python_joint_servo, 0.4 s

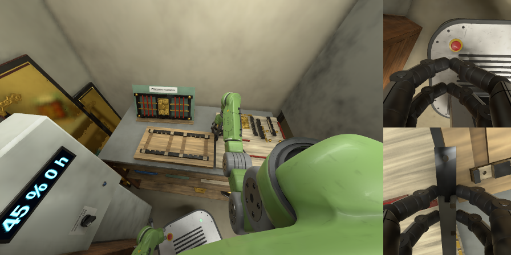R joints 26 0 60 52 128 145 51, 502 -381 844, 4 8 -100, 68 73 8, 16, tips 18 -16 146, 18 16 146, -18 17 146, -18 -15 146. L joints -27 -40 16 80 18 -66 135, 158 157 492, 0 0 -100, 0 -100 0, 0, tips 18 9 146, 18 -4 146, -18 -6 146, -18 6 146. Torso joints 654. Base. Head -22 50. Camera 102 -30 1496, 59 -24 -77, -38 -92 0
right.servo_j([0.459, -0.007, 1.046, 0.904, 2.228, 2.533, 0.882])
right.gripper.move(0.016)
right.move_thumb(0.018, -0.016, 0.146)
right.move_index(0.018, 0.016, 0.146)
right.move_middle(-0.018, 0.017, 0.146)
right.move_ring(-0.018, -0.015, 0.146)
left.servo_j([-0.478, -0.703, 0.277, 1.404, 0.312, -1.147, 2.361])
left.gripper.move(0.000)
left.move_thumb(0.018, 0.009, 0.146)
left.move_index(0.018, -0.004, 0.146)
left.move_middle(-0.018, -0.006, 0.146)
left.move_ring(-0.018, 0.006, 0.146)
torso.move(0.654)
base.move(0.000, 0.000, 0.000)
head.move(-0.391, 0.879)

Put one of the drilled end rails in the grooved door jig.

right.servo_j([0.370, -0.350, 1.211, 1.125, 2.239, 2.624, 0.776])
right.gripper.move(0.001)
right.move_thumb(0.018, 0.004, 0.138)
right.move_index(0.018, -0.012, 0.132)
right.move_middle(-0.018, -0.011, 0.133)
right.move_ring(-0.018, 0.013, 0.132)
left.move_thumb(0.018, 0.006, 0.145)
left.move_index(0.018, -0.001, 0.145)
left.move_middle(-0.018, -0.003, 0.144)
left.move_ring(-0.018, 0.003, 0.144)
